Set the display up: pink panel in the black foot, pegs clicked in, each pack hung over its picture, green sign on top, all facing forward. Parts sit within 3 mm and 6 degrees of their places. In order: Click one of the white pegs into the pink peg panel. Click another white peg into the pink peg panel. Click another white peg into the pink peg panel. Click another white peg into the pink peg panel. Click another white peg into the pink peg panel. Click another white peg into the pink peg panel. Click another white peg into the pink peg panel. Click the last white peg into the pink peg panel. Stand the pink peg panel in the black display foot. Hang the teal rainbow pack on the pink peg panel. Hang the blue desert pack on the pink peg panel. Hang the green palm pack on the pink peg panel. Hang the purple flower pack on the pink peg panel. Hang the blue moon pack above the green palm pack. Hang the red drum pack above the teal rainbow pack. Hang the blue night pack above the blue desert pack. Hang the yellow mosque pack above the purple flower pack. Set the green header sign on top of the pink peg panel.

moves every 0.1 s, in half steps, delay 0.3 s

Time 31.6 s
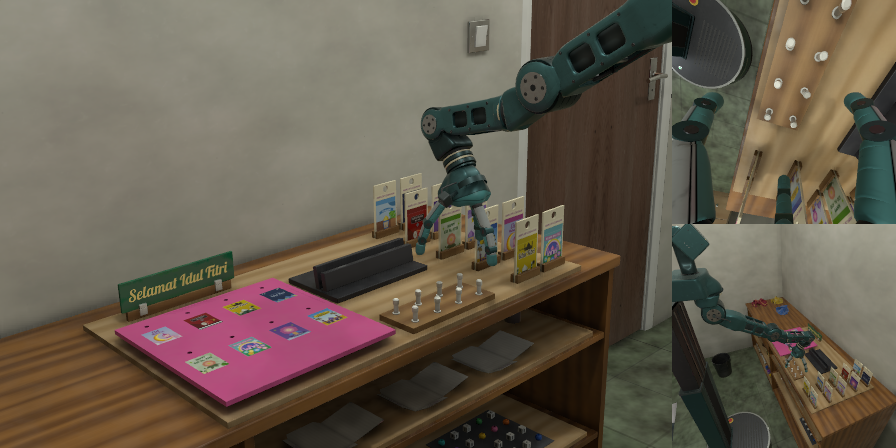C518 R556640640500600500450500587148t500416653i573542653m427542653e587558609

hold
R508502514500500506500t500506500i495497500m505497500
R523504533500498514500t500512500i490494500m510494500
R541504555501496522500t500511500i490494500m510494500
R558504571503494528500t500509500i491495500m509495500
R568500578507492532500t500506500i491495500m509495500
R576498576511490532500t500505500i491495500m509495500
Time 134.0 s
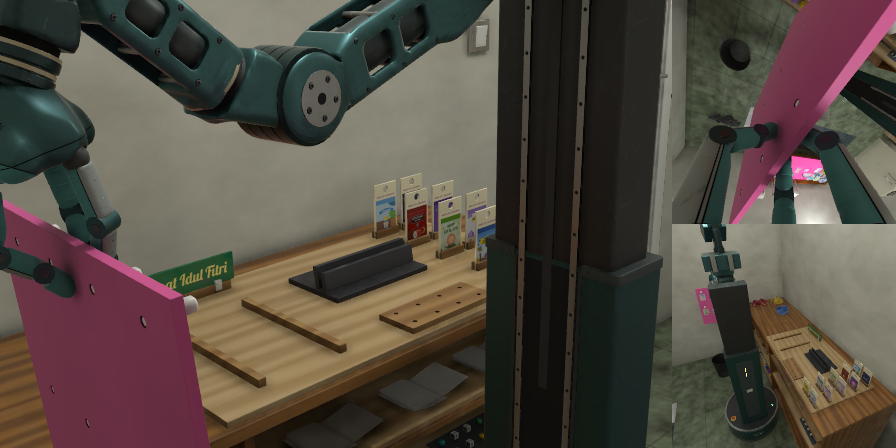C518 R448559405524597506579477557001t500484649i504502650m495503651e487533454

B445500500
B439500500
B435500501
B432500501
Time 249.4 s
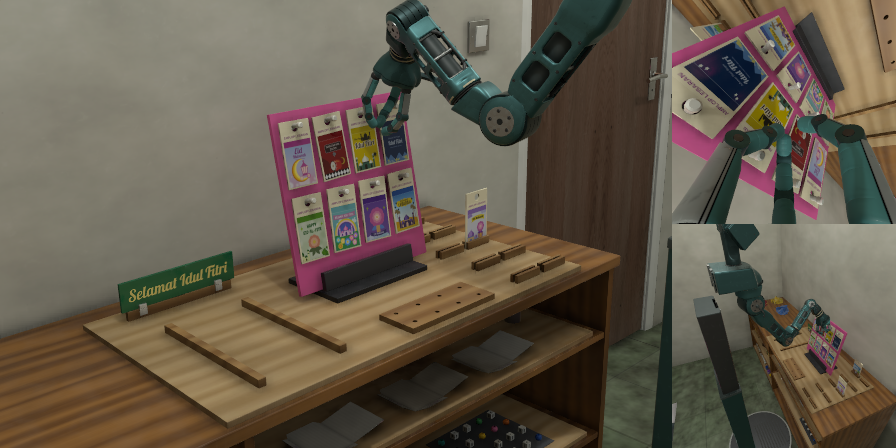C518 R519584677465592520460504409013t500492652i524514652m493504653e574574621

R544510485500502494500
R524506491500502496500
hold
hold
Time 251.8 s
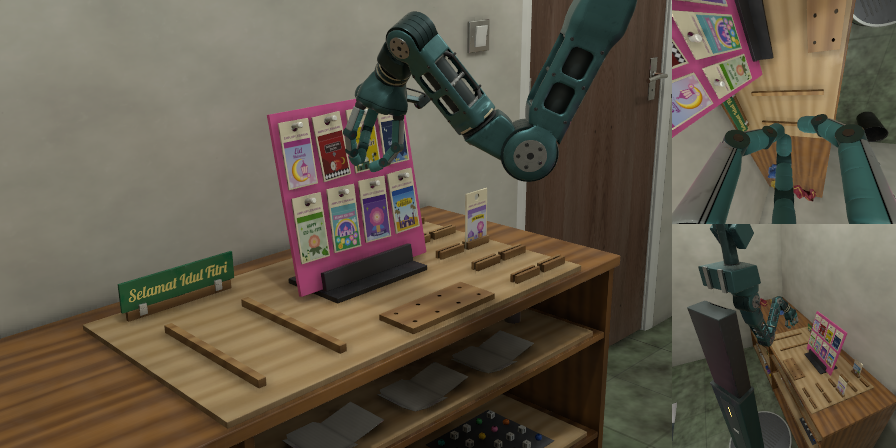C518 R506588612465594503509506401013t500492652i524514652m493504653e574581589

R500500500 B500500586
B500500585
B500500583
B500500581
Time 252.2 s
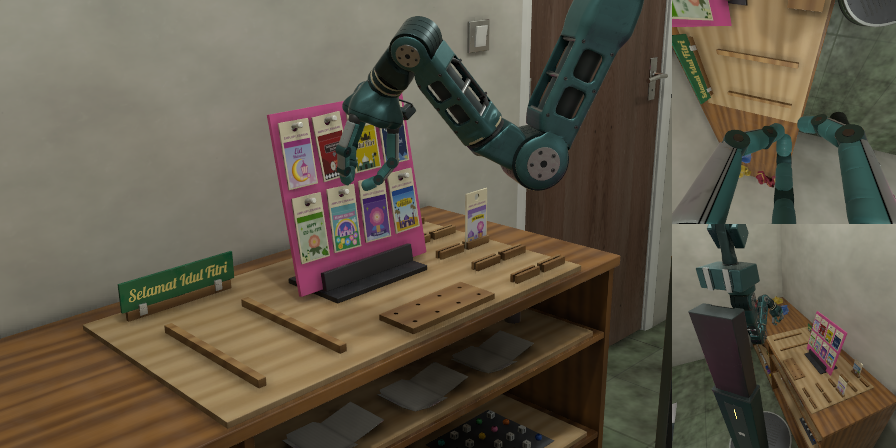C518 R502588580466594494533506406013t500492652i524514652m493504653e574581575

B500500578
B500500574
B500500569
R500500502 B500500564
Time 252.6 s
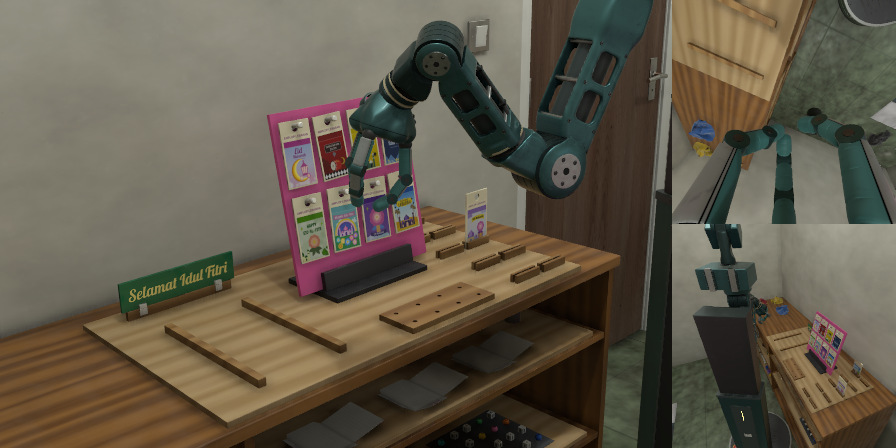C518 R506588549468594486555506417013t500492652i524514652m493504653e577581562

B500500559
B500500554
B500500548
B500500541
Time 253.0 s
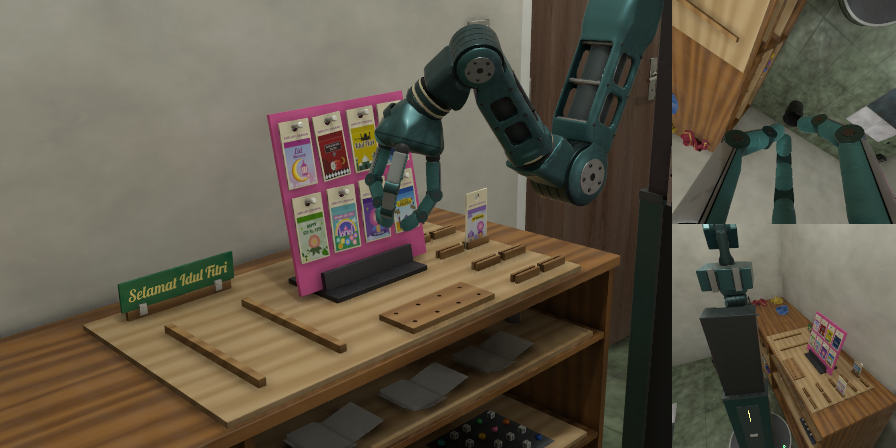C518 R515588525472594479571506430013t500492652i524514652m493504653e582581552

R498500502 B500500534
B500500527
B500500520
B500500512
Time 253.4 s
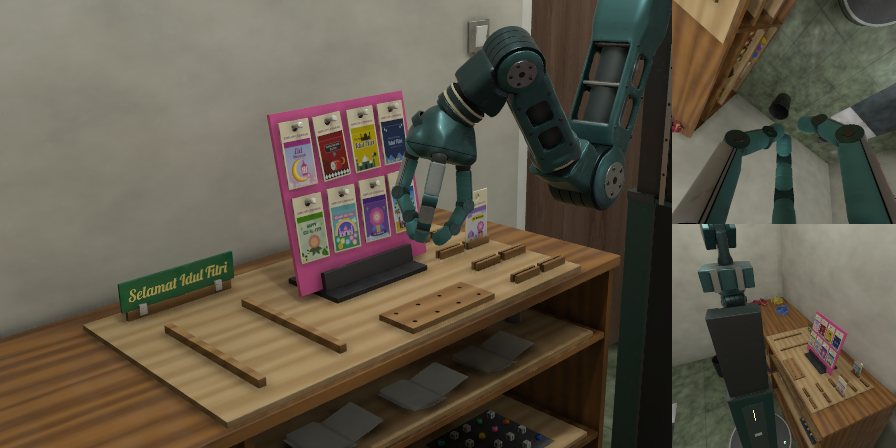C518 R524588510475594475581506441013t500492652i524514652m493504653e587581546

R498500502500502500500
B505500501
R500500500 B514500500
B524500500
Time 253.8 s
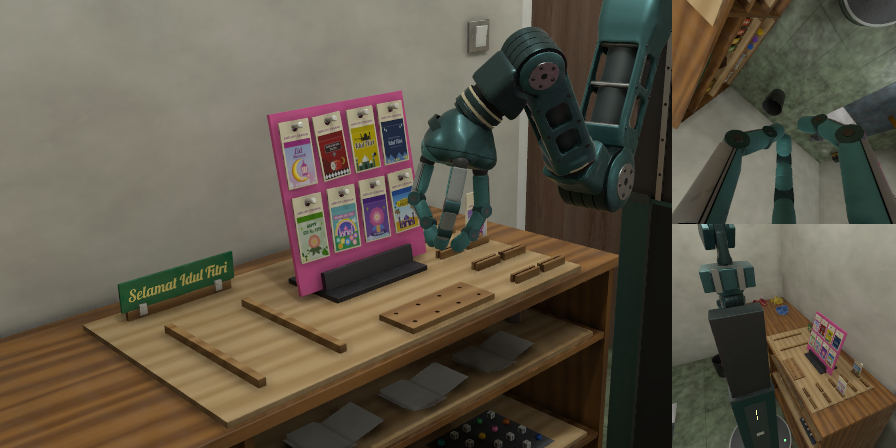C518 R529588503477594474584506447013t500492652i524514652m493504653e589581544

B533500499
B542500499
B551500500
B557500500
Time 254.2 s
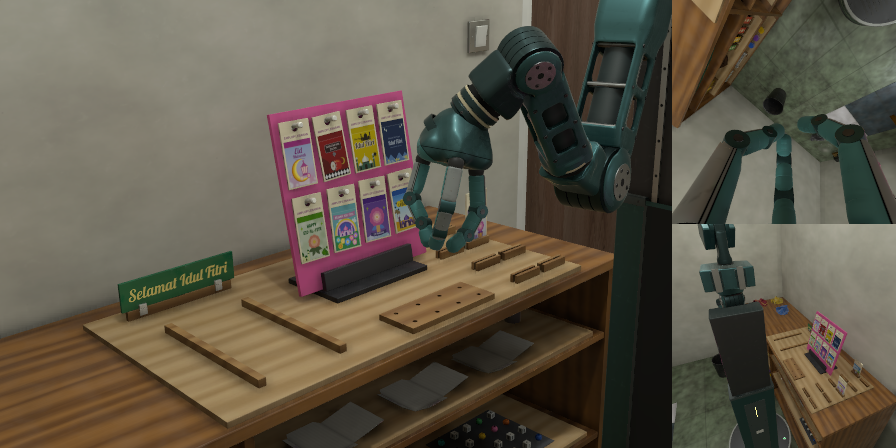C518 R526587501476593474584506446013t500492652i524514652m493504653e585581541

B562500500
B566500500
B569500500
B571500500
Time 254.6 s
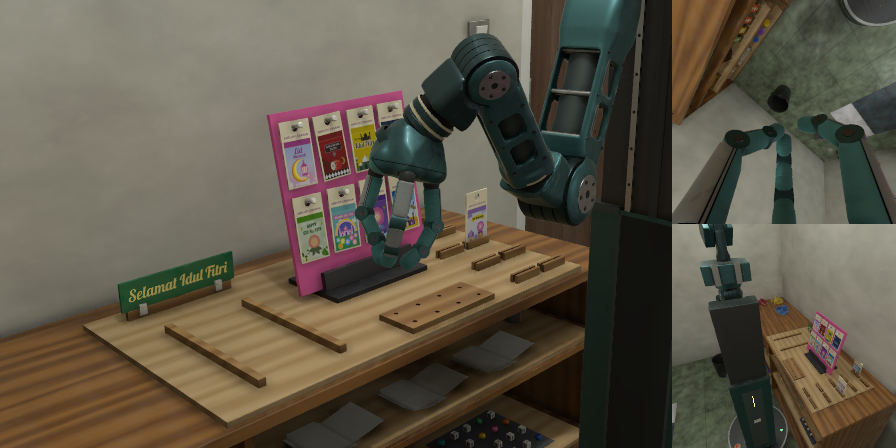C518 R512588489476594474584506446013t500492652i524514652m493504653e569581528

B570500500
B568500500
B565500500
B560500500
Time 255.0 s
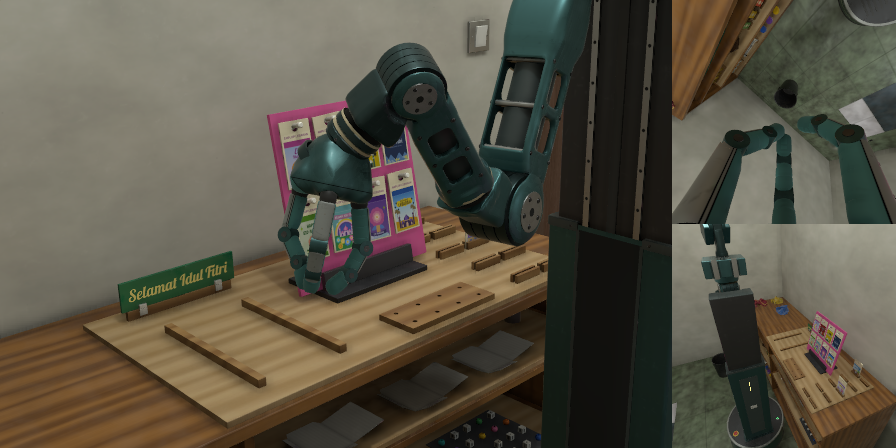C518 R489588472476594474584506446013t500492652i524514652m493504653e546581510

B554500500
B547500500
B539500500
B530500500
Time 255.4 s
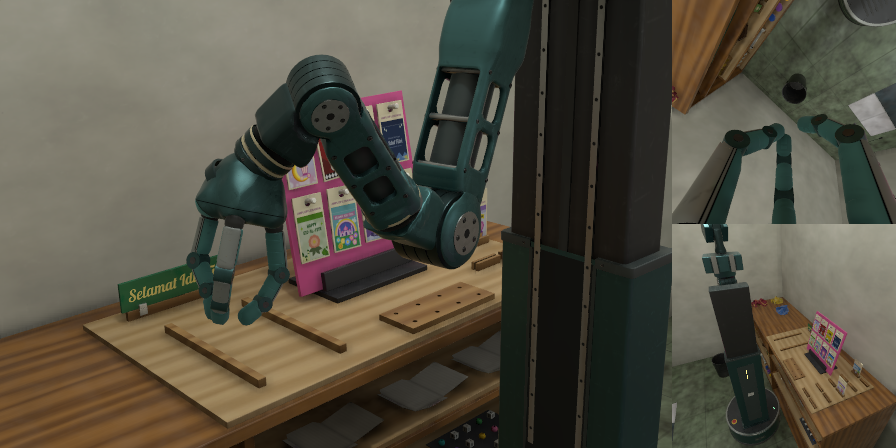C518 R464588452477594474584506446013t500492652i524514652m493504653e524581492

R504496504 B521500500
B511500500
B503500498
B499500492
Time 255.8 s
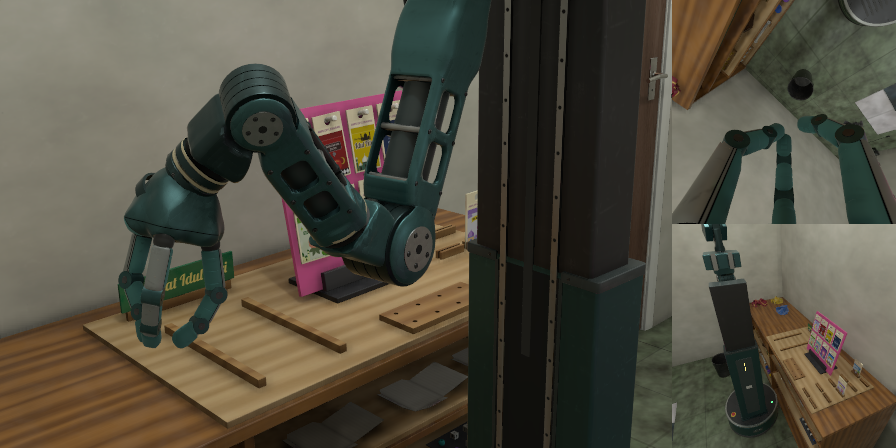C518 R450588441477594474584506446013t500492652i524514652m493504653e511581482

B499500484
B500500475
R496502500 B500500467
B500500460
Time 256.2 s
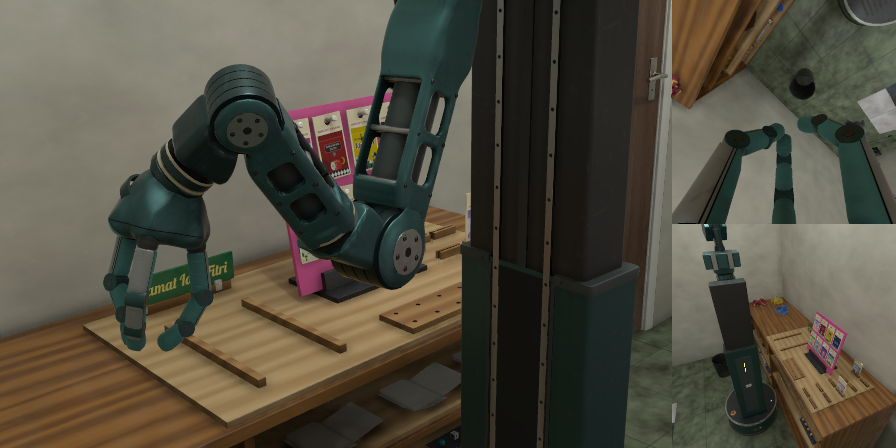C518 R448588440476594474584506445013t500492652i524514652m493504653e508581480

B500500453
B500500446
B500500440
R500500502 B500500435
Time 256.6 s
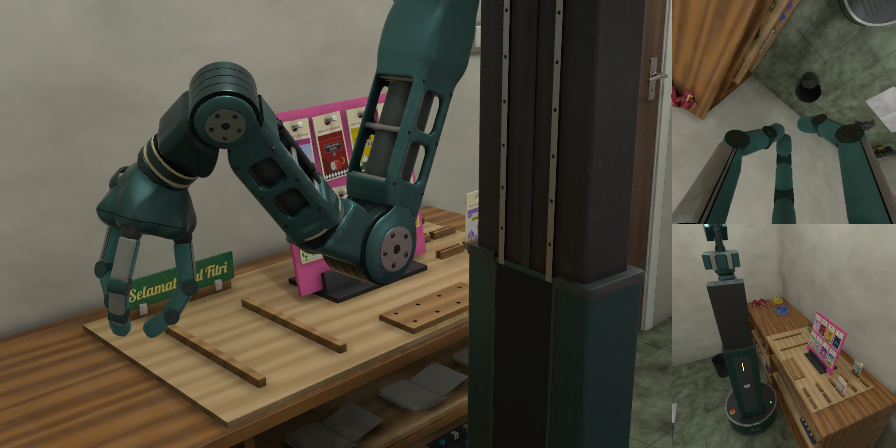C518 R441588449474594477578506438013t500492652i524514652m493504653e505581484

B500500430
B500500425
B500500421
R500498502 B500500418
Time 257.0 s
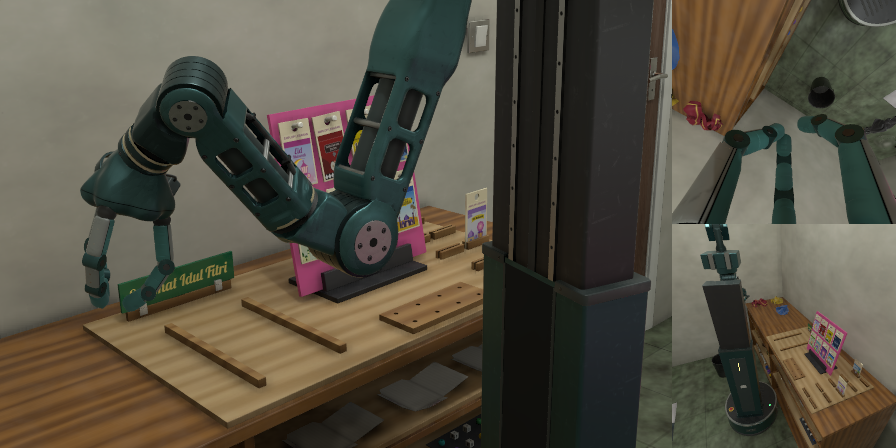C518 R431588469470594481566506425013t500492652i524514652m493504653e500581492

B500500417
B500500415
B500500415
B500500415
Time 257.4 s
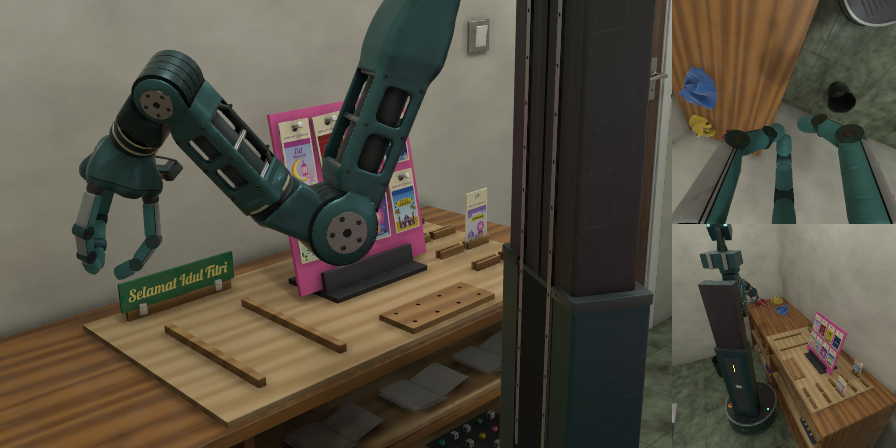C518 R423588497467594489548506412013t500492652i524514652m493504653e495581503

B500500416
B500500418
B500500421
B500500424
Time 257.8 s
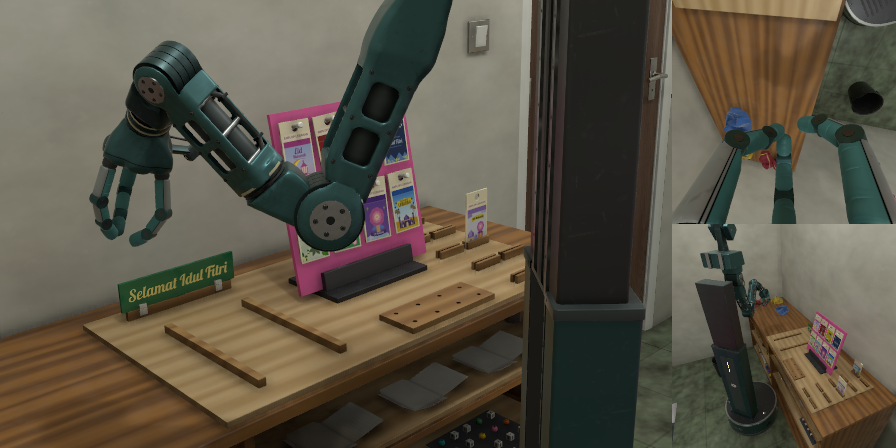C518 R422588524465594496527506404013t500492652i524514652m493504653e493581516

B500500428
B500500433
R500500498 B500500439
B500500445
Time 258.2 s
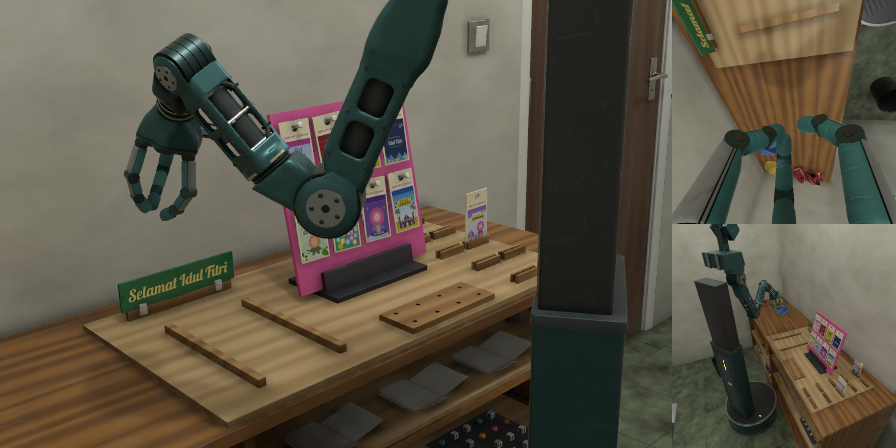C518 R428587557465594505501506400013t500492652i524514652m493504653e494581529

B500500452
B500500459
B500500466
B500500473
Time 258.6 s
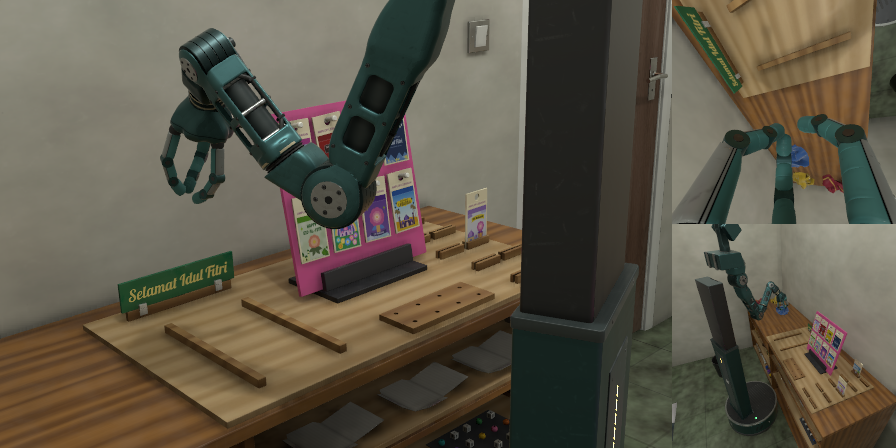C518 R436588576467594511484506401013t500492652i524514652m493504653e497581538

R498500498 B500500482
B500500490
hold
hold
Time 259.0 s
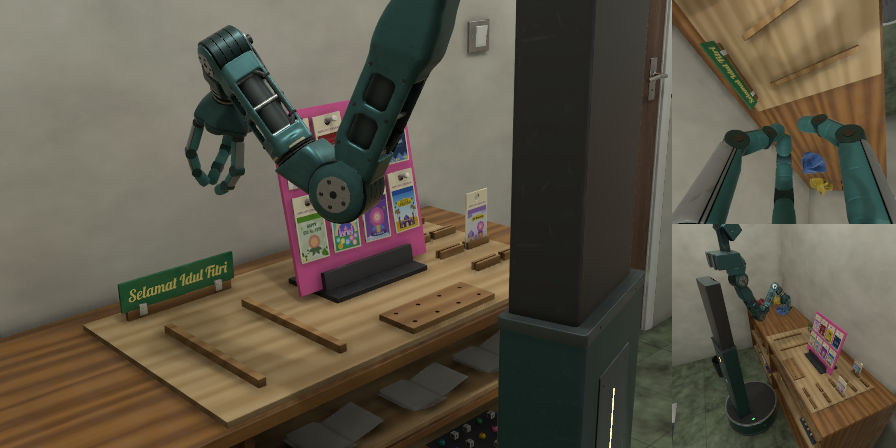C518 R444588589468594515473506404013t500492652i524514652m493504653e500581543

hold
R481506535500502498500t500490500i492496500m492505500
R460510569500502494500t500484500i497498500m487508500
R446514589502502494500t500481500i503502500m483510500
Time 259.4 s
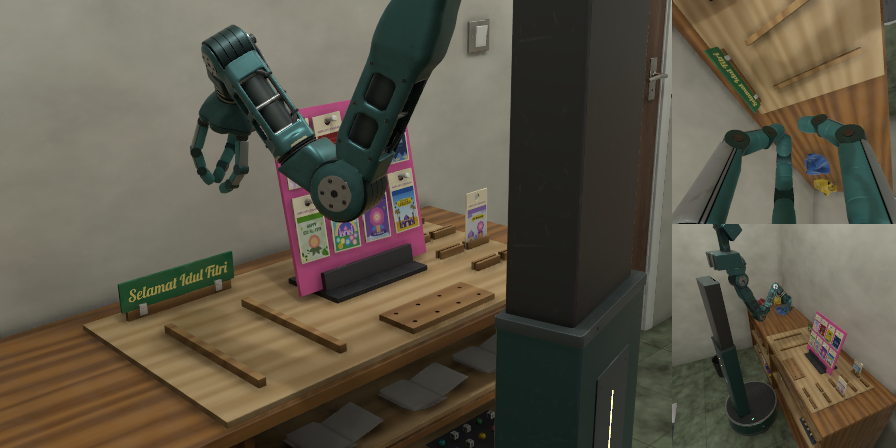C518 R446588591469594516470506405013t500492652i524514652m493504653e500581544

R442516596502502494500t500482500i511506500m483510500
R443516598502504494500
R445514597502504492500
R445512597502504494500
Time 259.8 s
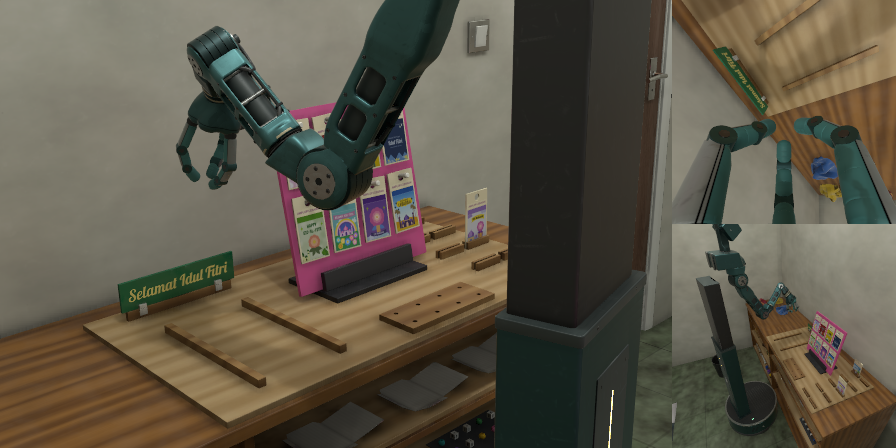C518 R439589603472595516469507405029t500477652i521512652m482511652e494577550

R444512595504504494500
R448512589504502494500
R452512581502502496500
R458510569502502496500
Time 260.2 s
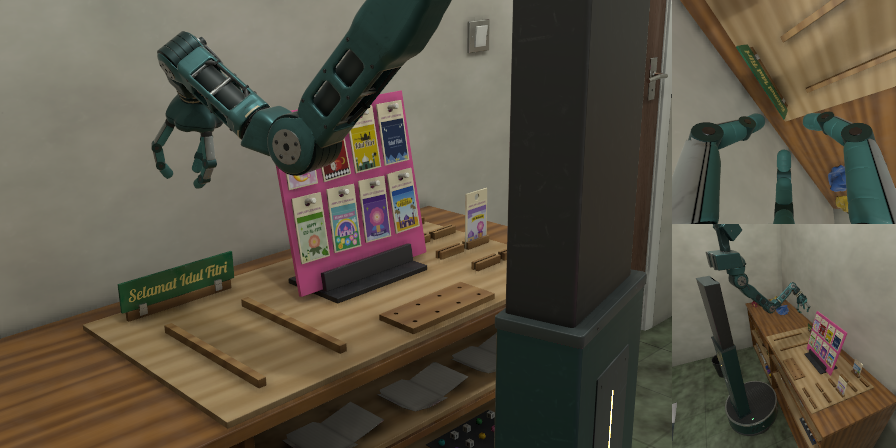C518 R427593624478596517468509406053t500465652i530517653m470517652e483566562

R465508557
R477504539502502498500
R490502518
hold
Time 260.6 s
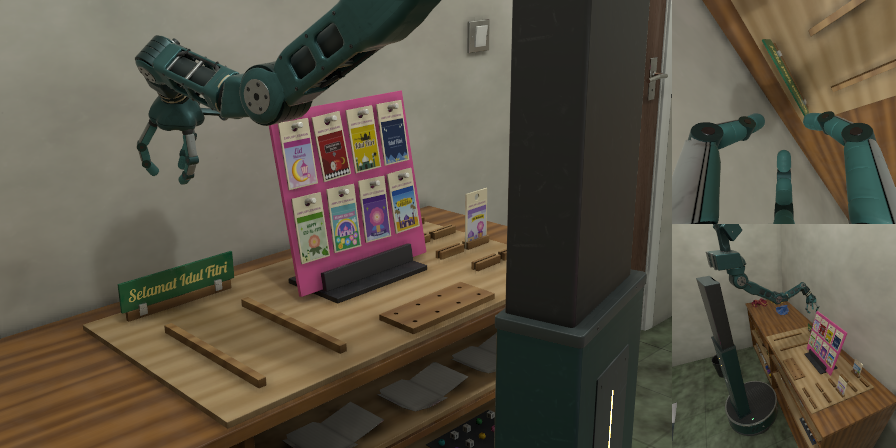C518 R417596641483597518467511406053t500465652i530518653m470517652e473548574

R500500500
hold
hold
R500502500
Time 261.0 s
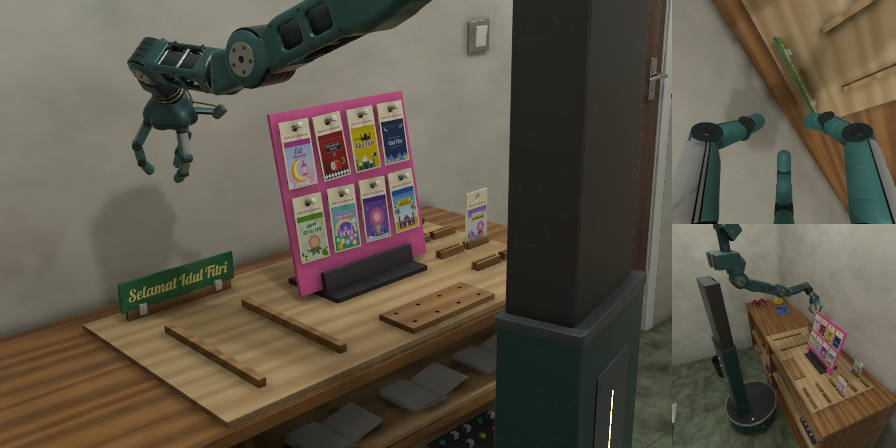C518 R415596646484597519466512407053t500465652i530518653m470517652e469538578

R500510500e502514498
R500522500e500526498
R500532498e500536498
R498540500e500540500
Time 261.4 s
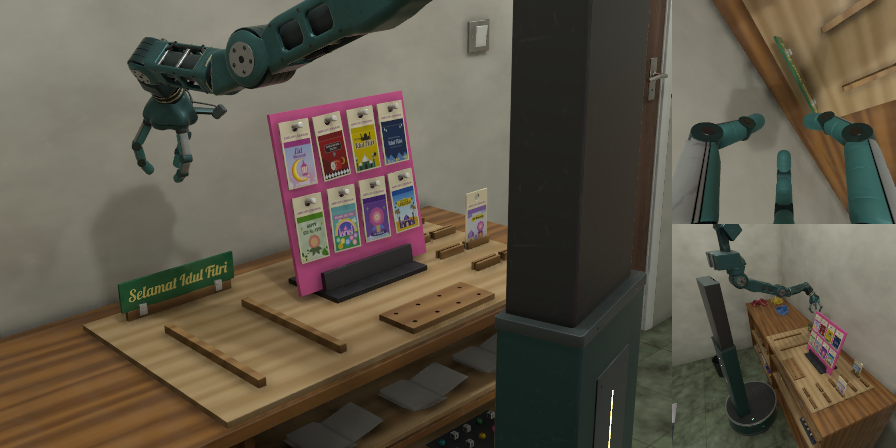C518 R414596646484597519466513407053t500465652i530518653m470517652e469538578

R500552500e500544500
R500560500e500544500
R500552500e500544500
R498546500e500544500
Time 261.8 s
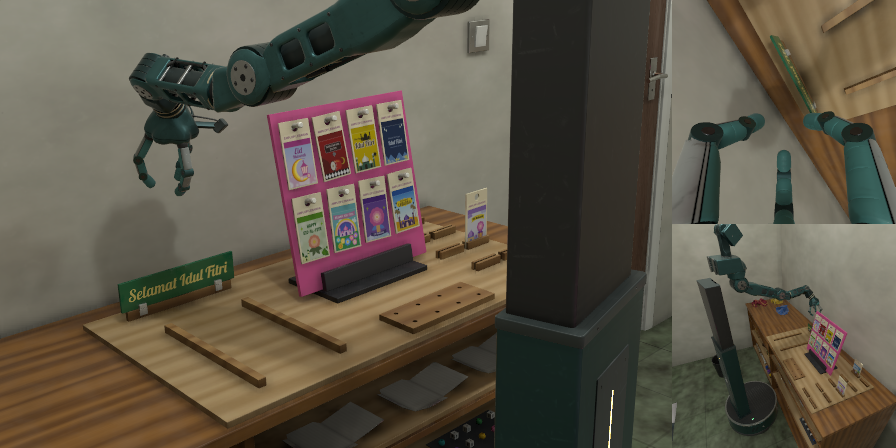C518 R414603646484597519466513407053t500465652i530518653m470517652e469544578

R500544500e500546500
R500544500e500546500
R500542500e500548500
R500546500e500546500
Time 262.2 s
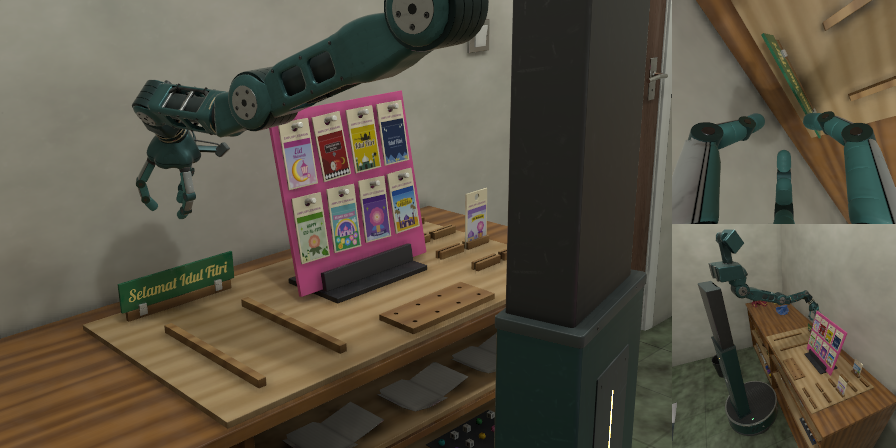C518 R414614646484597519466513407053t500465652i530518653m470517652e469554578

R500546500e500546500
R500546500e500546500
R500546500e500546500
R500544500e500546500
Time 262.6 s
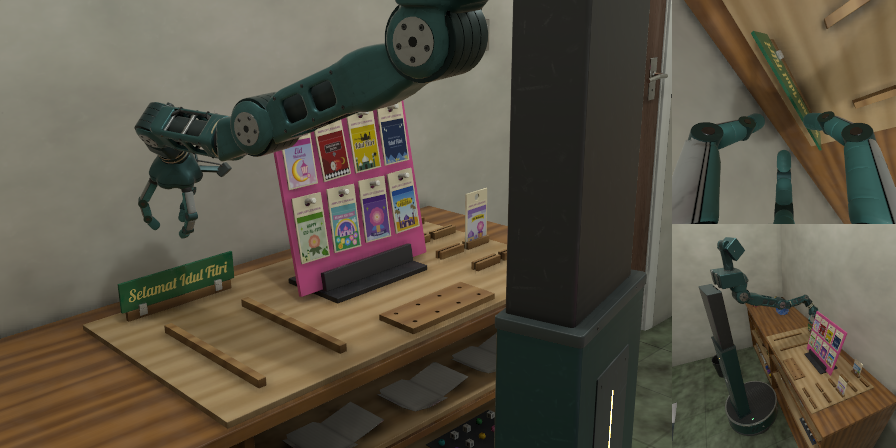C518 R415625646484597519466513407053t500465652i530518653m470517652e469564578

R500546500e500546500
R500544500e500546500
R500540500e502548500
R500532500e502550498
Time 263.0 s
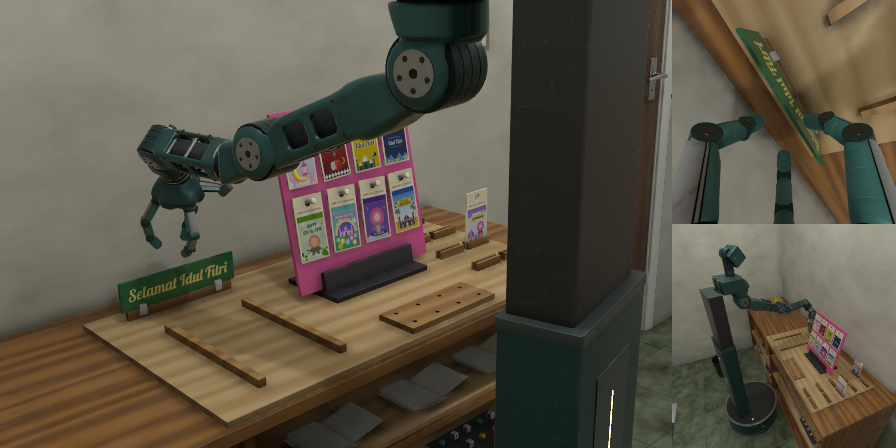C518 R414634646484597519466513407053t500465652i530518653m470517652e469574578

R500524500e502534498
hold
hold
hold
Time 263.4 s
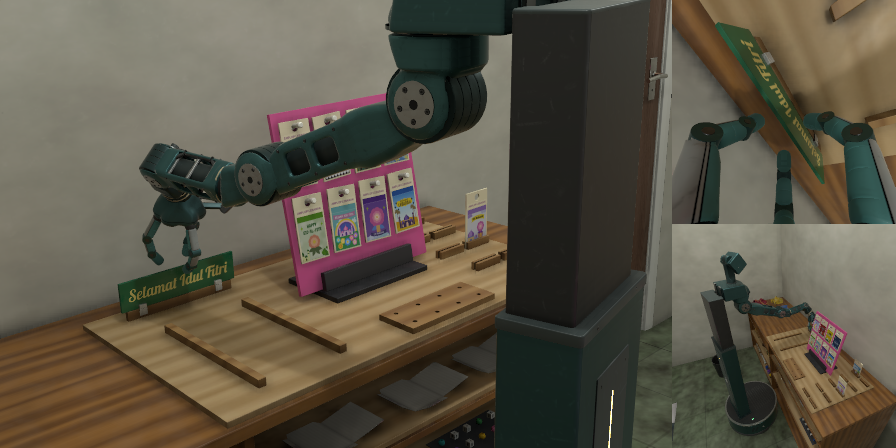C518 R414643646484597519466513407053t500465652i530518653m470517652e469584578

hold
hold
R502516500
R502530498
R502534496
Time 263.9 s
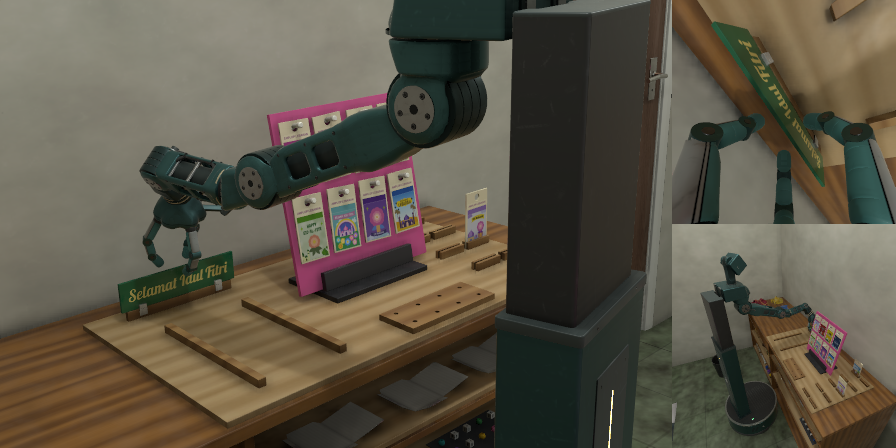C518 R414643646484597519466513407053t500465652i530518653m470517652e469585578

R502530496
R504526496
R504522496
R502514498
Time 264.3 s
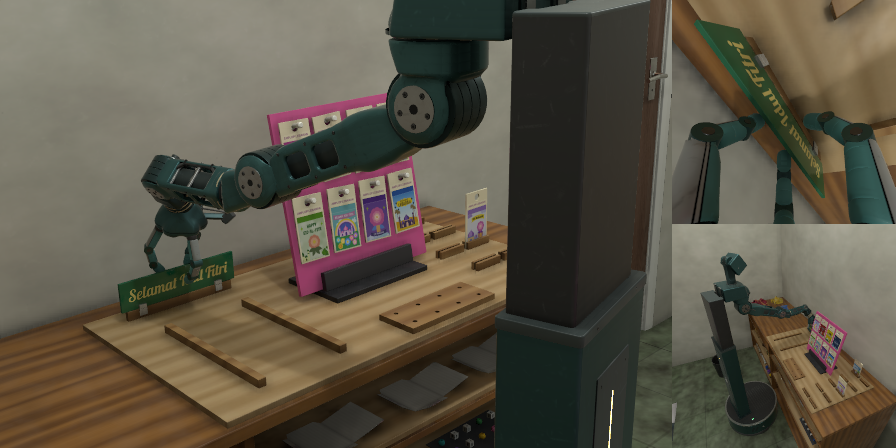C518 R415648646484597519466512407053t500465652i530518653m470517652e469585578

hold
hold
hold
Ri492495502
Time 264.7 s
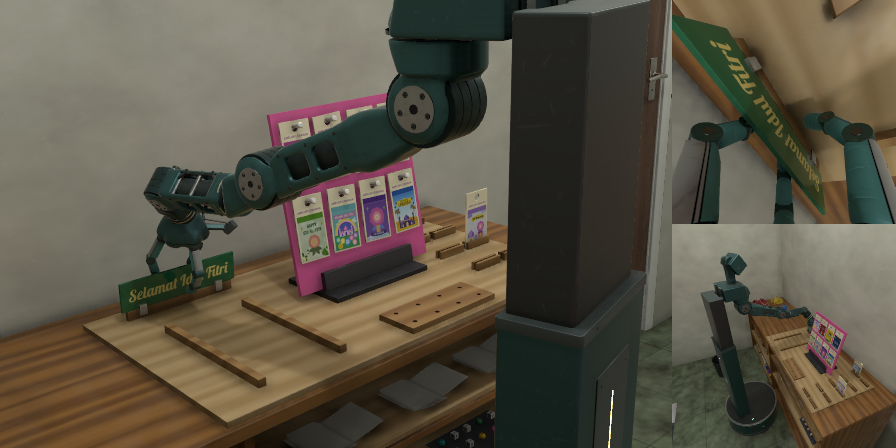C518 R415653645484597519466513407053t500465652i530518653m470517652e469585578

Ri484491496
Ri482490493
Ri482490492
Ri483490490
Ri484491489
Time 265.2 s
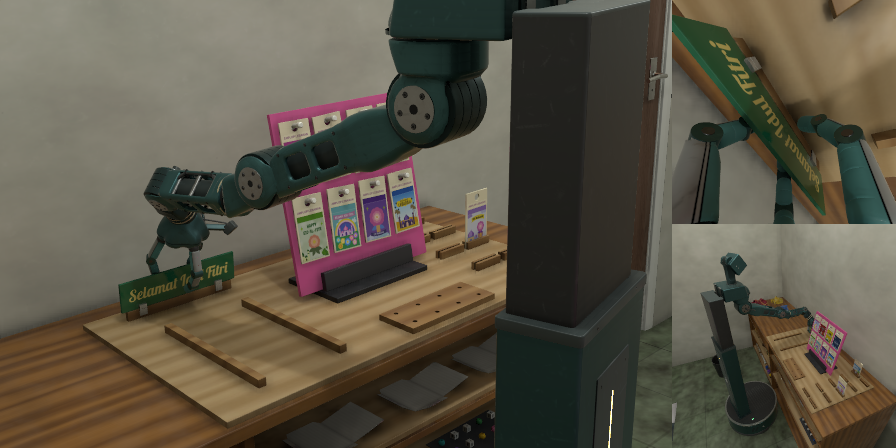C518 R415653645484597519466513407045t500465652i520512652m470517652e469585578

Ri485491488
Ri486492486
Ri487492486
R500498500502500502500
